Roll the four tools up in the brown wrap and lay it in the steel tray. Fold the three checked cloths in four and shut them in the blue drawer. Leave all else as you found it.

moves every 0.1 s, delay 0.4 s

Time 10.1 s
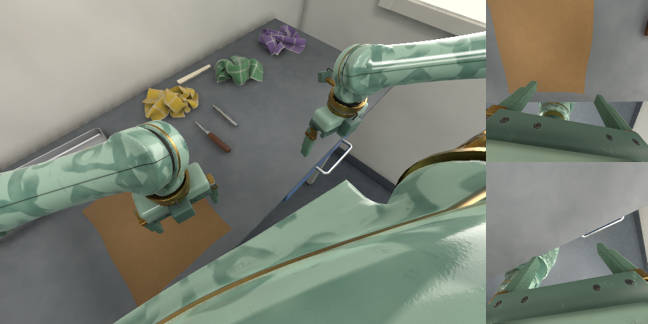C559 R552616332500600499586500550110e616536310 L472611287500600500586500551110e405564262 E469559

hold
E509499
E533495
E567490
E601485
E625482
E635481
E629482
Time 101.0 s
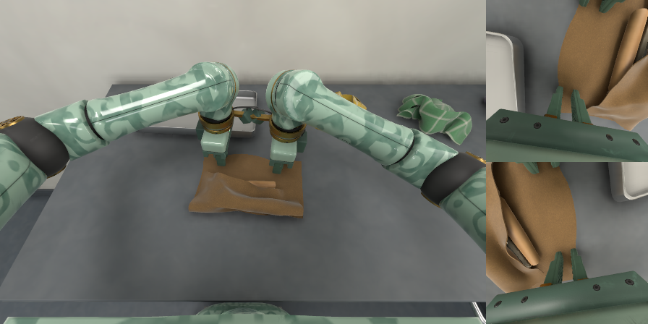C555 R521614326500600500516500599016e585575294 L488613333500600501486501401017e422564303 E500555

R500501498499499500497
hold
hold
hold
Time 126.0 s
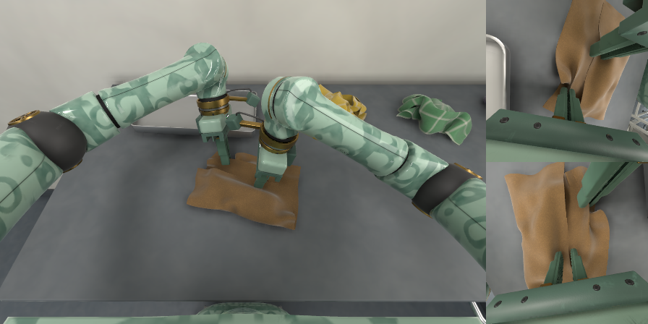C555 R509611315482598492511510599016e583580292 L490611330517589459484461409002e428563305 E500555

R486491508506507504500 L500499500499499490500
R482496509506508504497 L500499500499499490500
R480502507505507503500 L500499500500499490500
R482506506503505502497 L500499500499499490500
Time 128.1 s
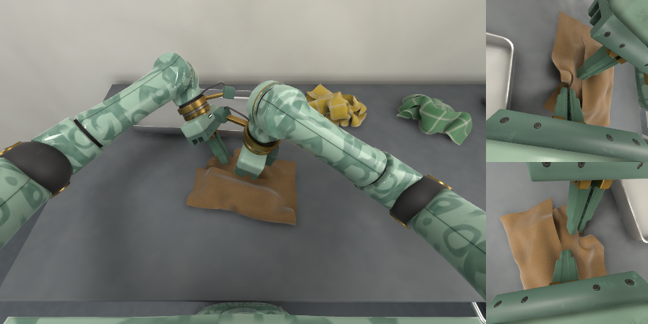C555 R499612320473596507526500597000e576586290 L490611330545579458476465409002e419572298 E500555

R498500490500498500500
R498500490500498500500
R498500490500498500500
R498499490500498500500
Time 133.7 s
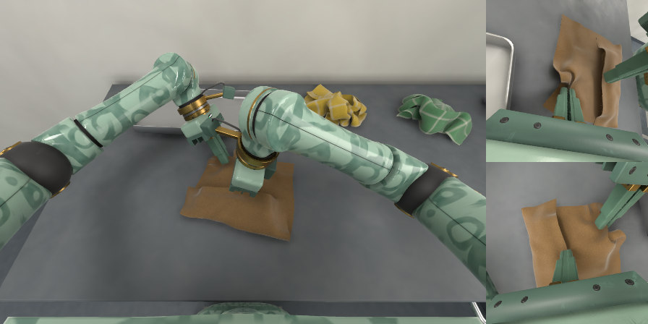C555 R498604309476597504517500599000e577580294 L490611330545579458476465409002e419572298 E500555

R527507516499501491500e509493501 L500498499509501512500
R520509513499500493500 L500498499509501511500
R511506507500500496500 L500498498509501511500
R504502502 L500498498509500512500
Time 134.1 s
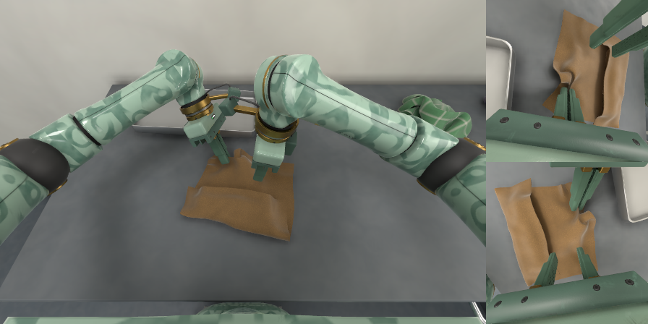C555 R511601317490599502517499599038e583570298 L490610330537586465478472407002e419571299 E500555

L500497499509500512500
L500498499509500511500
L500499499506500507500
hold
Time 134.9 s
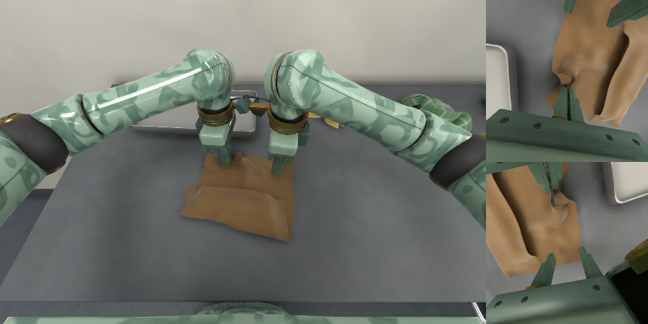C555 R520604323500600501517499599045e586568298 L490609329507599488483490402002e422563303 E500555

R497516500500500500505
R497521500
R497519500
R498513500
R499507500
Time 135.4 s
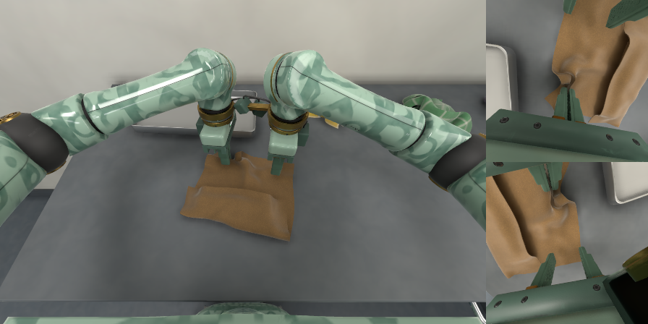C555 R519605323500600501517499599048e585569298 L490609329507599488483490402002e422563303 E500555

R500504500
R500503499
R500503499
hold
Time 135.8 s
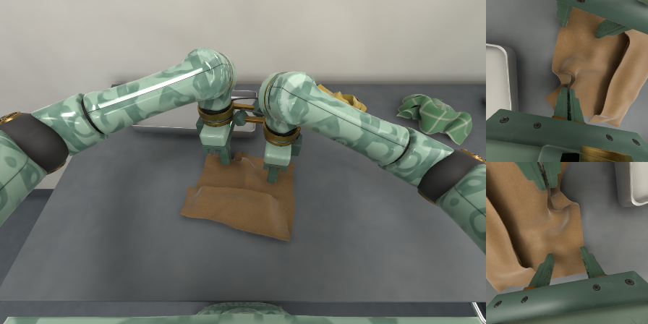C555 R518613323500600501517499599050e583575295 L490609329507599488483490402002e422563303 E500555

hold
R500503499500500500494
R500503498 L500499500
R500503498500500499494
R500503498
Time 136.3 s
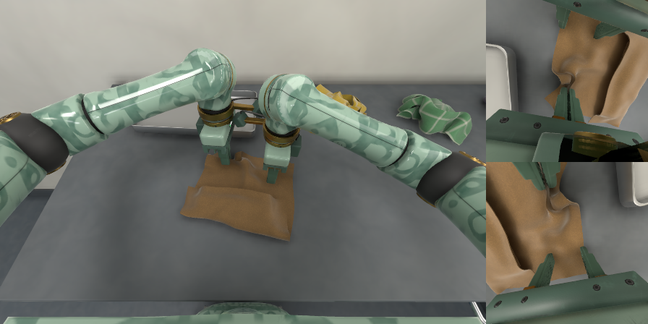C555 R518614323500600501517499599050e583576295 L490609329507599488483490402002e422563303 E500555

R500503498501500500494
R500503497
R500503498500500500494
R500503497
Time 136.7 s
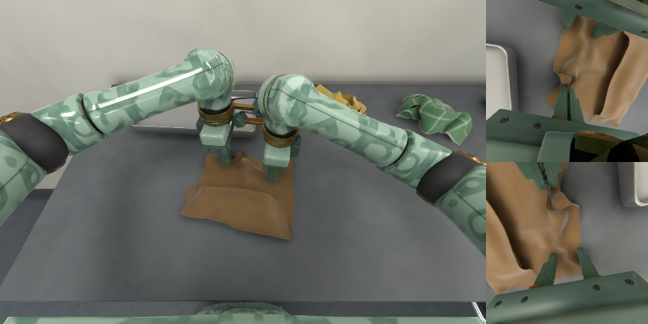C555 R518614323500600501517499599039e583575295 L490609329507599488483490402002e422563304 E500555

R500503498500500500495
R500503498
R500503498500500500494
hold
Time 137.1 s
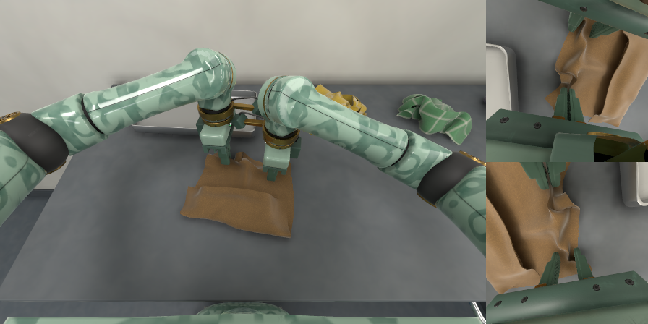C555 R518614322500600501517499599027e583576295 L490609329507599488483490402002e422563304 E500555

R500503498500501499494
R500503497
R500503497500500500496
R501503497
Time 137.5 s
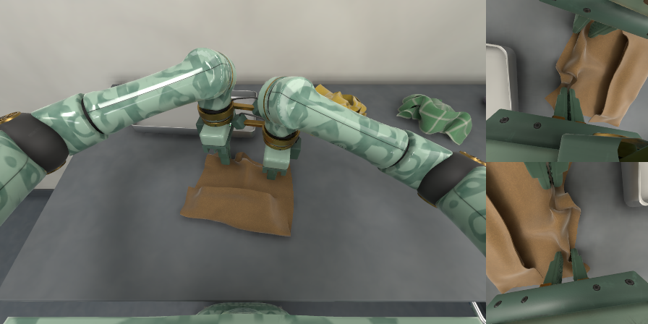C555 R518614322500600501517499599017e584576295 L490609329507599488483490402002e422563304 E500555

R501503498500500500497
hold
R500504498
hold
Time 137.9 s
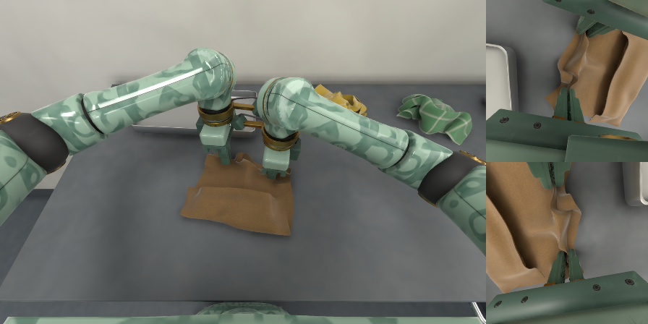C555 R518614321500600501517499598009e584575295 L490609329507599488483490402002e422563304 E500555

R500504498499500499497
R500504499499500499504
R500505499500500500504
R500504499500499500504e498507496
R501503498500499500504
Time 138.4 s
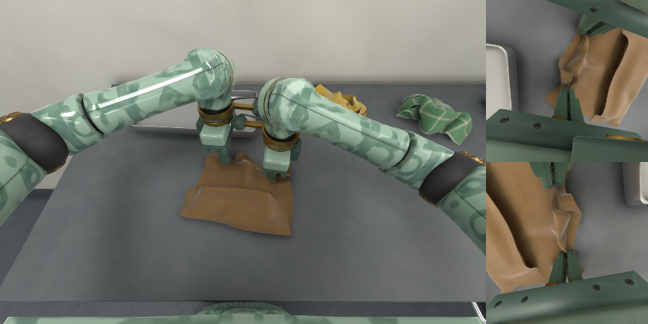C555 R518614321500600502518498598004e584575295 L490609329507599488483490402002e422563304 E500555

R500503499499500499500
hold
hold
hold
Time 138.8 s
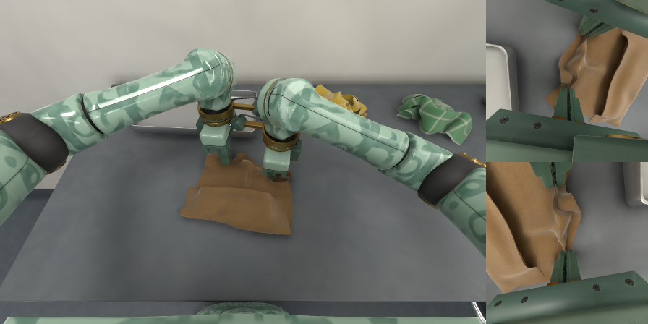C555 R518614321500600502517498599002e584576294 L490609329507599488483490402002e422563304 E500555

hold
R500496499501500500500 L499495498502500501500
R499488498502500500500 L499491495504500501500
R499483496503500500500 L498486492505500501500
R499482494503500499500 L497483489505500500500
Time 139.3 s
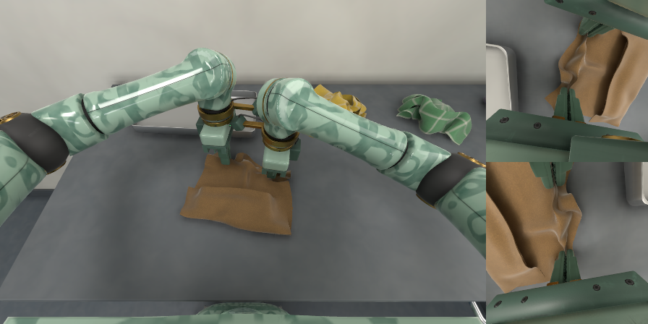C555 R518614321500600501517499599002e583576295 L490609329507599488483490402002e422563304 E500555

R498483491503500499500 L496481486505500500500e489492499
R497484489504500499500 L495482483505500500500
R497486486504500499500 L494482479505500501500
R497487485503500499500 L494484476505500501500
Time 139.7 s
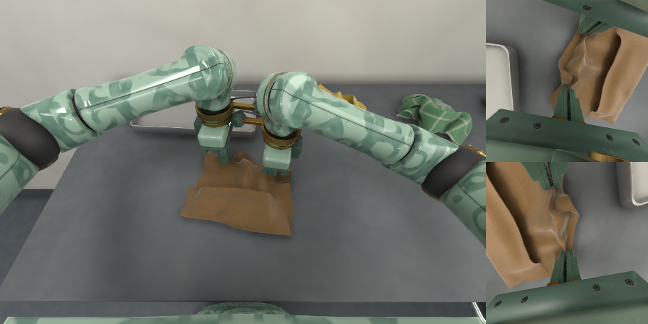C555 R517609320500600505517495598002e584573296 L490605327506600494483495402002e421560304 E500555

R497489483503500500500 L494487473505500501500
R496492481503500500500 L493490472505500500500
R496495480504500499500e496494504 L493494471505500500500
R496498480504500499500 L493498471505500501500
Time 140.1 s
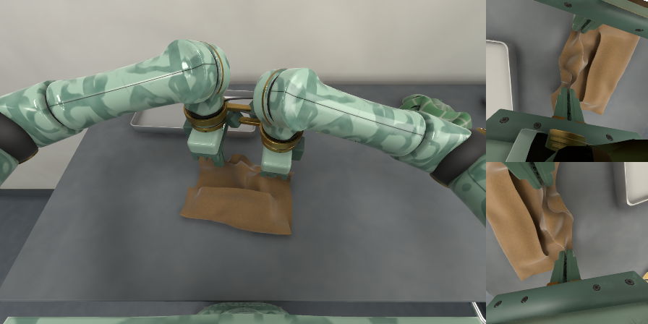C555 R516603315502599510517490598002e585567299 L488598320506600502483503401002e416556304 E500555

R496500480503500499500 L493503471505500501500
R497502481503500499500 L494507473505500500500
R496505482503500499500 L494511475504500500500e498510497
R496506484504500499500 L495513478504500501500e501511498
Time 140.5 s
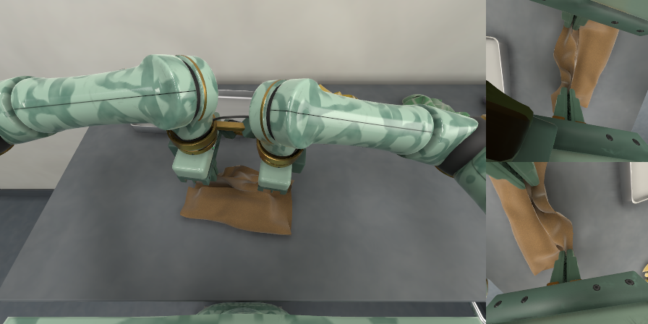C555 R515600307503599516517484597002e584563301 L485594308506599511483511402002e411552303 E500555

R497507486504500499500 L496514481505500501500e502510499
R498507488504500500500 L497515484505500500500e503509499
R498507490503500500500 L497514487505500500500e503510499
R499505492503500499500 L498512491505500501500
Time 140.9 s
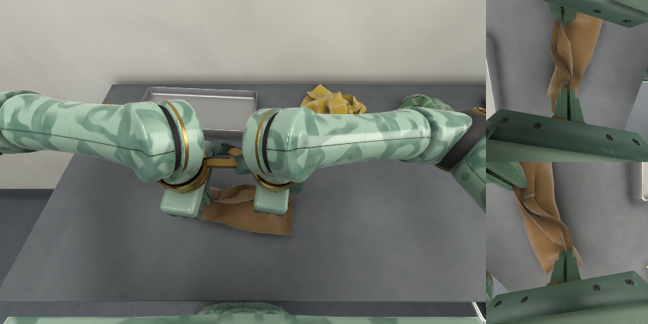C555 R513601300504598520517479596002e582561302 L482597298506598518483518403002e409552302 E500555

R500503495 L500507495
R500501498501500500500
hold
hold
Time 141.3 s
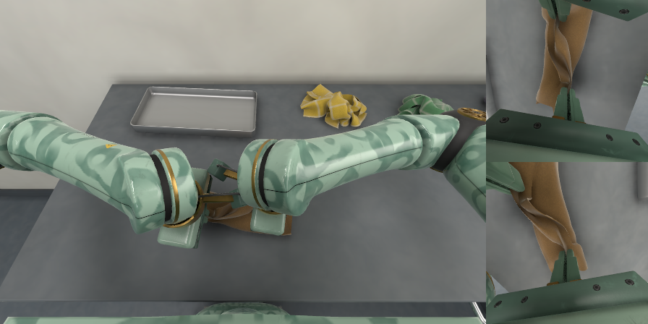C555 R512604295504597526517474595002e579561303 L481603291505597525484526405002e410556301 E500555

hold
hold
R499500497501500500500 L498501497499500500500
R498500494502500499500 L497503495497500500500
R497501492503500499500 L497505494495500501500
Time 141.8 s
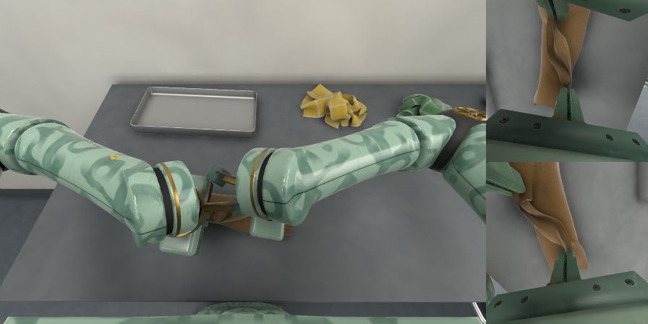C555 R512605294505596527517473595002e578561303 L481605291504596527483527405002e412557302 E500555

R498501492503500499500 L497505494495500501500
R498501493502500500500 L498505495496500501500
R498500494502500500500 L498505496
R498500496 L499503498498500500500
L499501499499500500500
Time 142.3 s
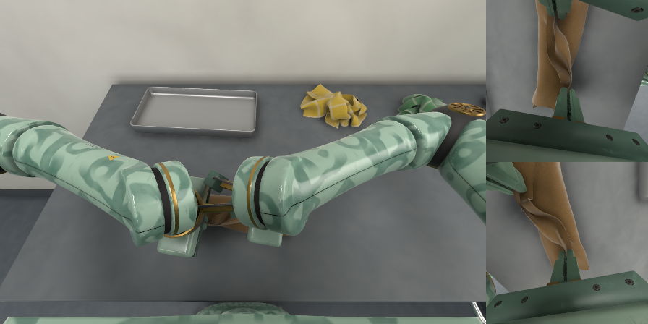C555 R512605293505595529517470594002e576560304 L481606290504597523483523404002e411558301 E500555

hold
hold
hold
hold
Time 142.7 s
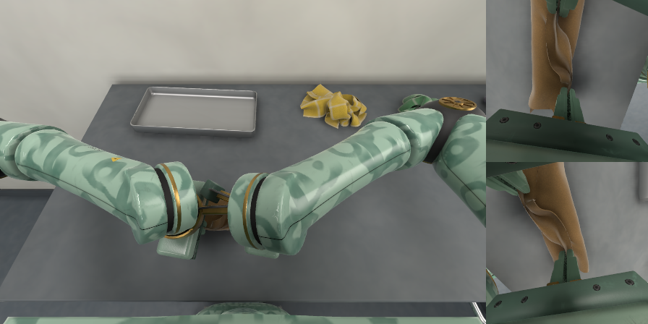C555 R511605290506595532517467593002e573558305 L480608288503598519483519403002e410560300 E500555

R500499497497500500512e502505498 L500499497497500500512
R499498494494500501522 L500498495494500501522
R499498494493500501500 L499498494493500501500
R499499493493500501504 L499498494493500501504
R498498492491500502500 L499498492491500502500
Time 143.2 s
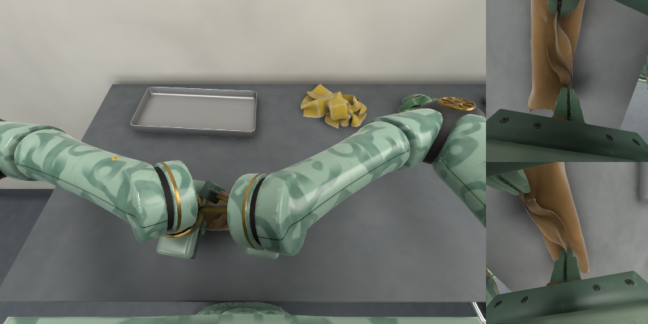C555 R511606290506595532517468593002e573558305 L480608288503598519483519403002e410560300 E500555

R499497491489500502500 L499496491489500502500
R499495490488500503500 L499495489488500502500
R499493488487500503500 L499494489487500503500
R499488490487500502500 L499489490487500503500e502494503
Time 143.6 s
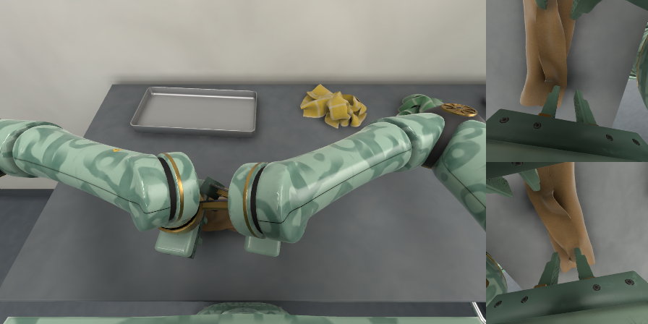C555 R510605288505597523517477596028e574561304 L479607286502600509483510402028e409559300 E500555

R501483494488500502517 L499483494488500501514
R506477503494500504500e514492499 L496478503493499494500
R514476513500500505533e524492496 L493477512499499486512
R526484518503500506500e538500487 L485487517502498482500
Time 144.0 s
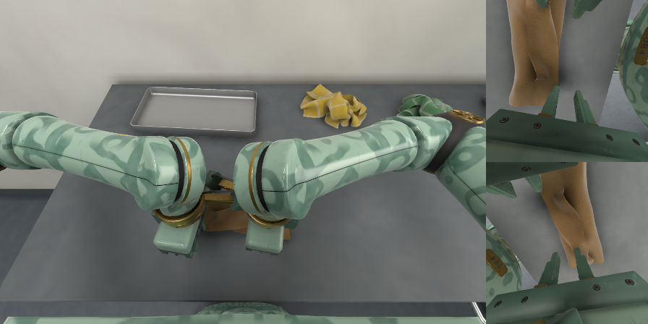C555 R510603284501600506517494598028e577563303 L479606282499600493483493402028e409556301 E500555

R536495520503500506516e549510476 L477499519502498482513
R540502519503500506500e551517468 L472506520502498482500
R539504518503500505511e546517465 L471507519502498482513
R534504515503500504500 L471508518503498481500
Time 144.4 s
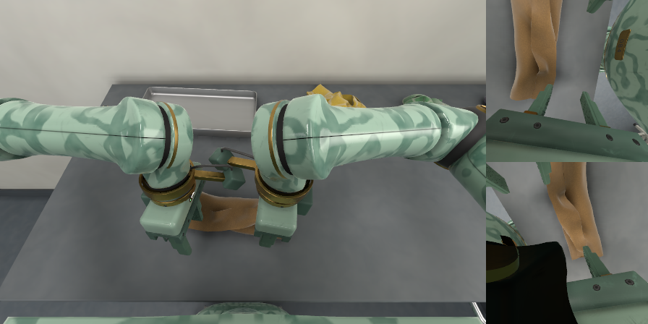C555 R512595285496600497517504598063e583559302 L477597283507598482482484403054e403554298 E500555

R527504513503500503500 L471508518503498482510
R516503507502500502500 L473507518503498484500
L476505516503498486500
R501500500 L486503509502499491500
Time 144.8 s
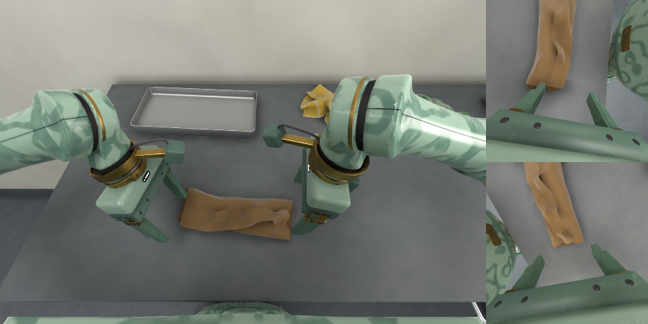C555 R527594293486599500517502599090e603565290 L467598291533593485482491402080e381562277 E500555

L494501503
L500500500
hold
hold
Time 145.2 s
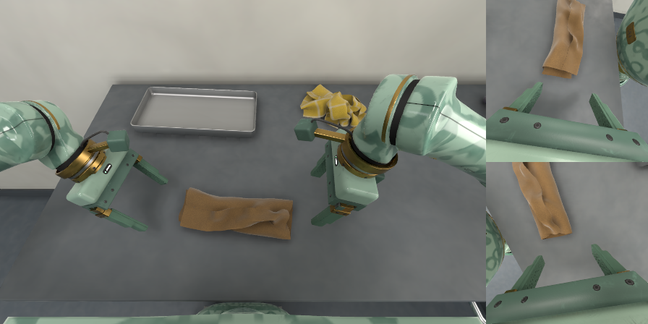C555 R535595296482598503517500599090e611568282 L455601298554584490483499401090e370560258 E500555

hold
L501499499
hold
L501500499
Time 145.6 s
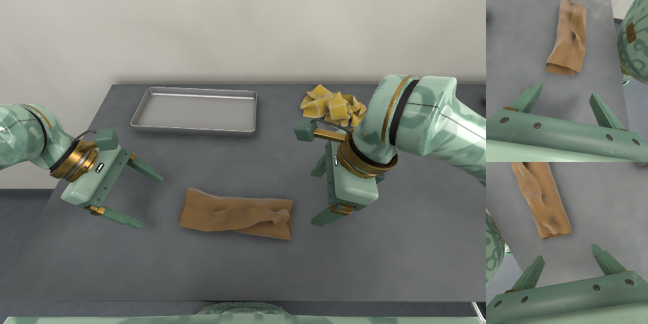C555 R535595296483598503517500599090e611568282 L454601299557582490483500401090e369559256 E500555

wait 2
L500499499
R500499501 L500499500
R500499503 L500499503 B498500500
R500500506 L500500506 B495501499
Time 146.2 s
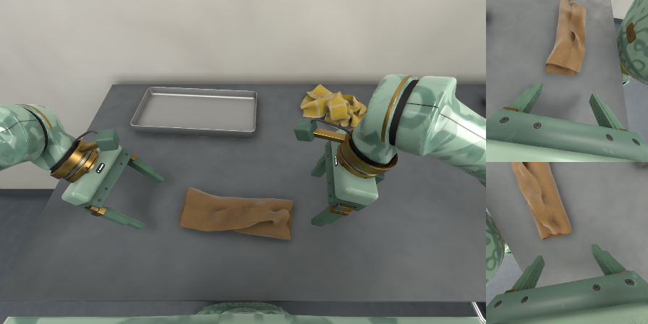C555 R535595296483598503517500599090e611568282 L454601299556582490483500401090e369559256 E500555

R500500508 L501500507 B491501499
R500499510 L501500509 B489501499
R501499512 L501499511 B487501499
R501500514 L501499513 B486502498
R501500514 L500500514 B485502498
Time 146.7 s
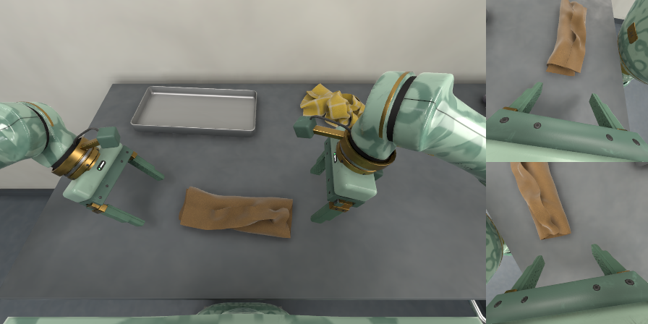C555 R535595298483598503517500599090e610568283 L454601300557582490483500401090e370560257 E500555

R501499515e496504502 L500500514 B485502498
R501499515 L501499514501499500500 B485502498
R501500514500499500500 L501500513 B486502499
R500499512 L501500512 B487501499
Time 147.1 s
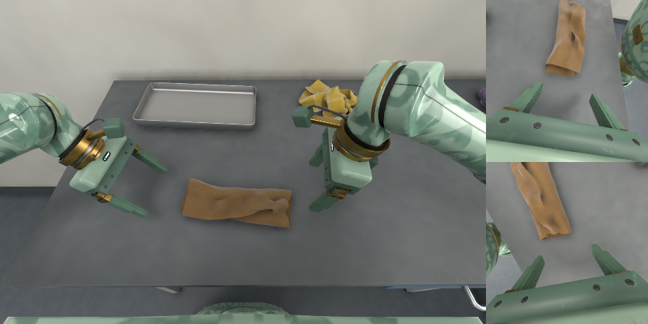C555 R535595304483598503517500599090e610568284 L455601305557582490483500401090e372562261 E500555

R500499510 L500500509 B489501499
R501499508 L501499507 B492501499
R501500505 L500500505 B495501499
hold
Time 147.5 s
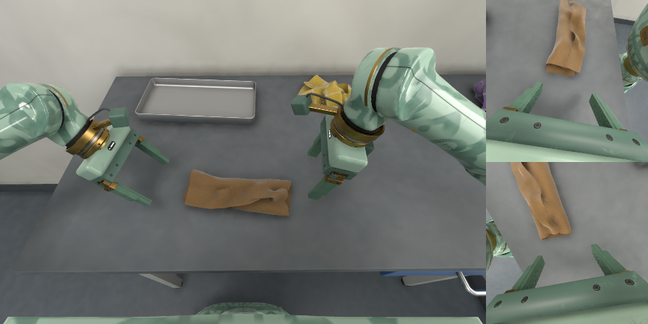C555 R536595310483599502516501599090e608568285 L455601311557582491484500401090e374563265 E500555

hold
hold
R495500500496499499494 L511495500497501506494
R489501500492498498500 L522490501493501512500
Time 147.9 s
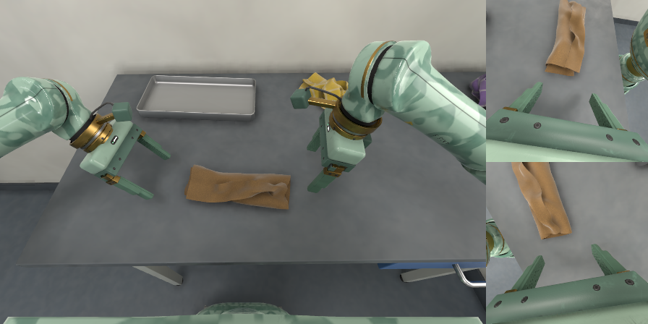C555 R536595313483599502516500599090e607568285 L455601314557582491484500401090e375564266 E500555

R486502502490497497494 L529487503492501516500
R486502502489497497500 L529489502492501516494
R486501500490497498494 L529491500492501516500
R486501500490497498500 L529494499492501516494
